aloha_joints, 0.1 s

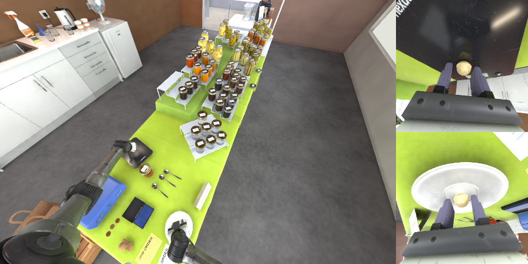R joints 13 7 -94 91 -6 -67 52, 171 122 32, 29 31 -91, -71 70 1, 37. L joints 5 39 4 55 32 -46 20, 414 661 44, 32 27 -91, -65 76 0, 40. Torso joints 503. Base. Head 27 55. Camera 224 32 901, 51 26 -82, 45 -89 0
[0.087, 0.673, 0.065, 0.965, 0.554, -0.811, 0.352, 0.42, 0.235, 0.126, -1.633, 1.596, -0.109, -1.165, 0.902, 0.40, 0.503, 0.000, 0.000, 0.000, 0.469, 0.961]

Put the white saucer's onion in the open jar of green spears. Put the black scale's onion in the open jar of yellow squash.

[0.099, 0.669, 0.061, 0.946, 0.553, -0.801, 0.345, 0.42, 0.233, 0.124, -1.632, 1.584, -0.111, -1.155, 0.903, 0.40, 0.503, 0.000, 0.000, 0.000, 0.467, 0.964]
